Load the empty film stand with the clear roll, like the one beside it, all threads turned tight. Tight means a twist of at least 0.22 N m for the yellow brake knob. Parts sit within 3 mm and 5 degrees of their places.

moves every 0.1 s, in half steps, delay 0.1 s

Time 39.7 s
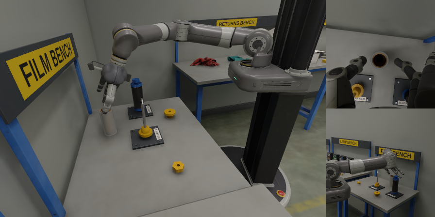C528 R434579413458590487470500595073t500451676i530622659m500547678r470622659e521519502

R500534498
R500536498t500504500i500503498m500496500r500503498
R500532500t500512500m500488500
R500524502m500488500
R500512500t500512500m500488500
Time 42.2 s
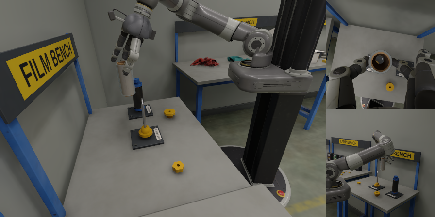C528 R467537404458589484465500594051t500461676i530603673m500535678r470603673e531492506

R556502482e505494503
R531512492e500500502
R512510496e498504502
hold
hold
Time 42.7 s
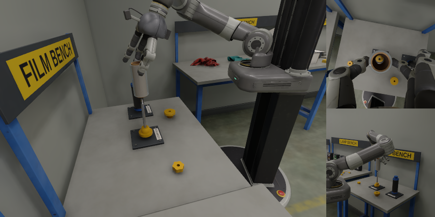C528 R476538401459590484464500593051t500461676i530603673m500535678r470603673e532492506

hold
R500516502
R500534502
R500554500
R500568500e485540508
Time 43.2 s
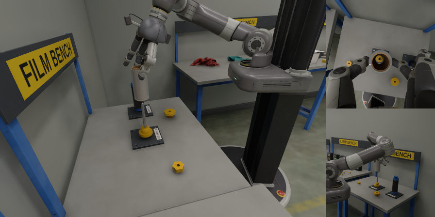C528 R476545401459590484464500593051t500461676i530603673m500535678r470603673e531495507

R502578500
R500582500
R500580502
R502576500e489540506
R502564500e488540502
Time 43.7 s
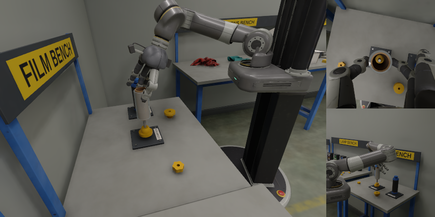C528 R476567401459590484464500593051t500461676i530603673m500535678r470603673e527506509

R500552500
R500540502
R500530502
R500526502
R500522500t500510498i500504498m500486497r500504498
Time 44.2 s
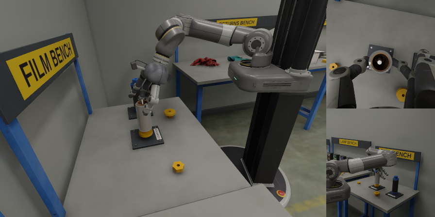C528 R476579402459590484464500593051t500461676i530603673m500535678r470603673e525512509

Rt500503499i500501499m500495499r500501499
Rt500499500i500501500m500501500r500501500
Rt500498500i500499501m500502500r500499501
Rt500497500i500496503m500503500r500496503
Rt500496500m500504500
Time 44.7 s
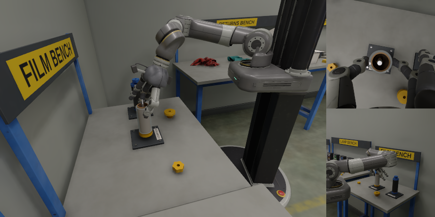C528 R476580401459590484464500593055t500459676i530604673m500538678r470604673e525513509

Rt500489500i500510493m500510500r500510493
Rt500491500i500511493r500511493
Rt500495500i500518487r500518487
Ri500512492r500512492
R500494500t500499500
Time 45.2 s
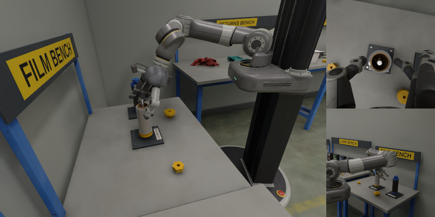C528 R476580402459590484464500593073t500450676i530613667m500547678r470613667e525513509

R500478500i500511491m500501500r500511491
R502466502
R509468505i500507494r500507494
R520476511502502500500
R540486527502504498500e516490524
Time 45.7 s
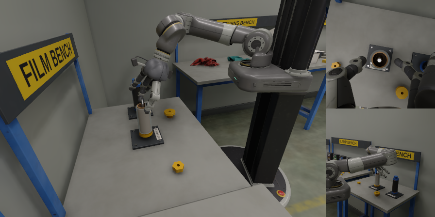C528 R478573403459590484464500593074t500450676i530624658m500548678r470624658e527508510

R558494540501506496500e522498539
R567504557501508496500
R564516566501508496500
R552532571501508496500
R539546575501508494500
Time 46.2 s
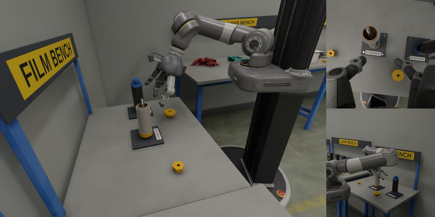C528 R494576419460591488471500596074t500450676i530624658m500548678r470624658e536508525

R527558575503506493500e539532559
R522564572501506496500
R522568568502506498500
R523564563502504498500
R523554551502502498500
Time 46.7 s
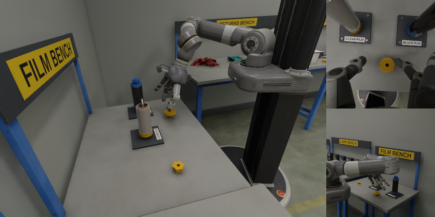C528 R500593438463592491476500597074t500450676i530624658m500548678r470624658e547517540

R519542536
R511532519
R503522506
R502512500
hold
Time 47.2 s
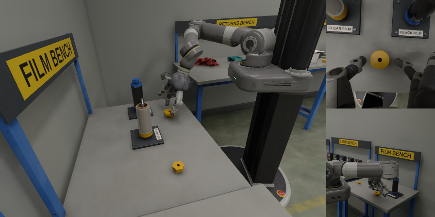C528 R503601443463593491476500597074t500450676i530624658m500548678r470624658e551521544

hold
hold
R498512500
R498524500500502500500t500504500m500496500
R500528500t500512500m500488500
R500524500500500500500m500488500
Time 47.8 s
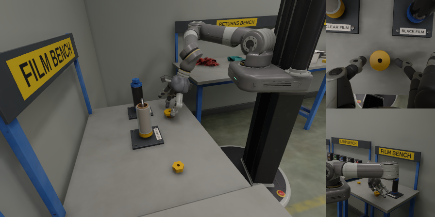C528 R503605443463593492477500597068t500453676i530624658m500544678r470624658e550523544

R500514502t500512500m500489500
Rt500503499i500501499m500495499r500501499
Rt500506499i500498502m500489498r500498502
Rt500511497i500494505m500481495r500494505
Rt500512497i500491508m500481495r500491508
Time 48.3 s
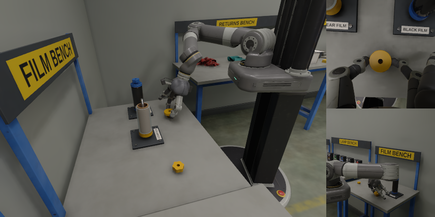C528 R503607443463593492477500597053t500460676i530621660m500536678r470621660e550524544

Rt500514497i500490508m500480495r500490508
R500496500i500492505r500492505
R500480498i500494504r500494504
R497460496i500496503r500496503e502482498
R490434487i500493504r500493504e497470494
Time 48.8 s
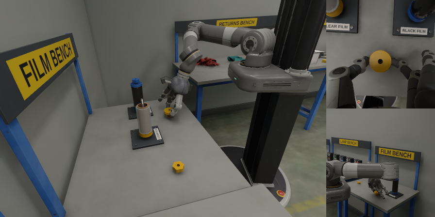C528 R503604443463593492477500597052t500460675i530609669m500536678r470609669e550523544

R482414474500498500500i500495503r500495503e488462484
R472410458i500498501r500498501
R464414446500496500500i500497501r500497501
R464412446500494500500
R467412450500494500500
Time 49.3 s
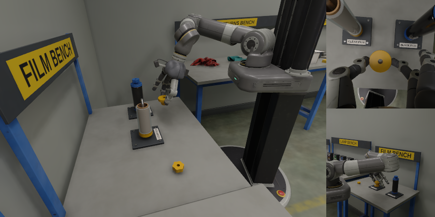C528 R495579432464593491474499597052t500460675i530602673m500536678r470602673e543509534

R464418445500494500500i500495502r500495502e467464450
R456428433500494500500i500495503r500495503
R449442424500492500500i500494502r500494502
R449450422498490500500
R449460424498492502500e462488431
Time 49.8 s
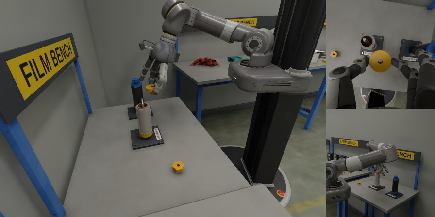C528 R483560413465593488467500594052t500460675i530595676m500536678r470595676e533500516

R452472432498492502500e467494436
R467488450e477498453
R482500472e486504474
R493502491
hold
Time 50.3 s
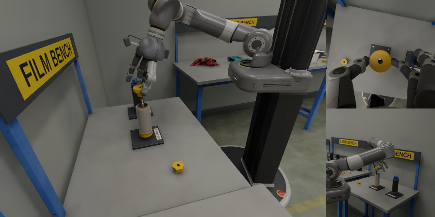C528 R475557401465593487464500593052t500460675i530594676m500536678r470594676e527499505

R500500502
hold
R500502500
R500512500500498500500
R502522500
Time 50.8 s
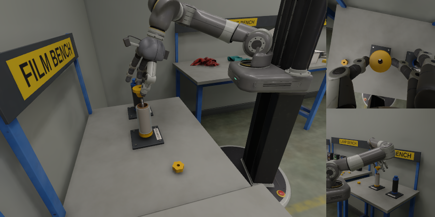C528 R475558401465593486463500593052t500460675i530594676m500536678r470594676e527500505

R502528500
R502528500
R500528500
R500530502
R500534502e492524499
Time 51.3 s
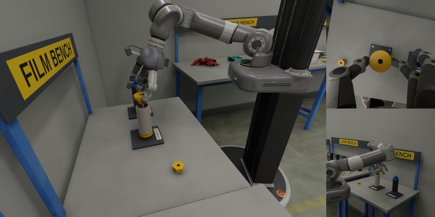C528 R476566401465593486463500593052t500460675i530594676m500536678r470594676e526503506

R500536500
R500532500
R502522500t500510499m500485497
Rt500503499m500495499
Rt500499500m500501500
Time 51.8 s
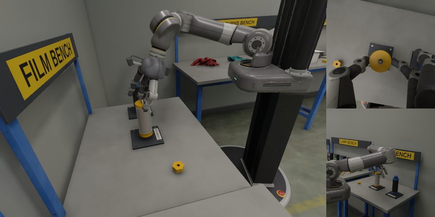C528 R476573401465593486463500593053t500460676i530594676m500536678r470594676e525508506

Rt500498500m500502500
Rt500497500m500503500
Rt500496500m500504500
Rt500490500i500513493m500510500r500513493
Rt500493500i500517491m500508500r500517491
Ri500522487r500522487
